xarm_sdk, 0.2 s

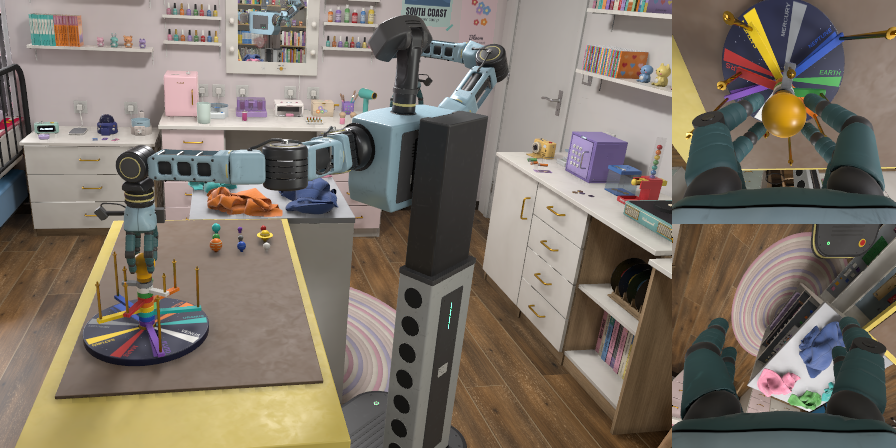R 354 -442 371, 0 0 -100, 0 100 0, 112, tips 19 -66 131, 19 66 131, -19 66 131, -19 -66 131. L 212 689 184, 1 0 -100, 78 -63 1, 40, tips 19 28 130, 19 -28 131, -19 -28 131, -19 28 130. Base. Camera -906 1340 766, 61 -70 -36, -74 -67 5
right.set_servo_cartesian([353.9, -442.3, 371.0, -179.9, 0.1, 180.0])
right.set_gripper_position(850)
right.move_thumb(18.6, -65.9, 131.2)
right.move_index(18.6, 65.7, 131.2)
right.move_middle(-18.6, 65.7, 131.2)
right.move_ring(-18.6, -65.7, 131.2)
left.set_servo_cartesian([211.9, 689.2, 184.5, 179.6, -0.2, 51.1])
left.set_gripper_position(304)
left.move_thumb(18.9, 27.8, 130.4)
left.move_index(18.6, -28.3, 130.9)
left.move_middle(-18.6, -28.2, 130.8)
left.move_ring(-18.6, 27.9, 130.4)
base.move(0.0, 0.0, 0.0)

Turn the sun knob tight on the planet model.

right.set_servo_cartesian([353.8, -442.1, 371.2, -179.9, 0.2, 180.0])
left.set_servo_cartesian([211.9, 688.7, 184.4, 180.0, -0.3, 84.1])
left.set_gripper_position(310)
left.move_thumb(18.9, 28.7, 130.4)
left.move_index(18.6, -28.1, 130.9)
left.move_middle(-18.6, -28.4, 130.8)
left.move_ring(-18.6, 28.1, 130.4)
base.move(0.0, -0.1, 0.0)
